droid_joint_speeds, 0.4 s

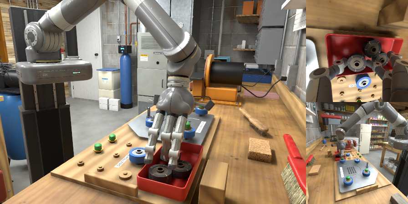R joints -30 56 -18 78 -12 53 64, 715 157 949, 12 -21 -97, 50 -83 24, 50, tips 0 -38 175, 30 94 177, 0 35 178, -30 94 176. Torso joints 872. Camera 1115 -222 1234, -76 59 -26, 61 79 1

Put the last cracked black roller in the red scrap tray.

[-0.01, -0.03, -0.01, 0.01, -0.01, 0.02, -0.01, 0.61, 0.000, -0.016, 0.001, 0.000, 0.005, -0.003, 0.000, 0.018, 0.002, 0.000, 0.005, -0.002, 0.000]
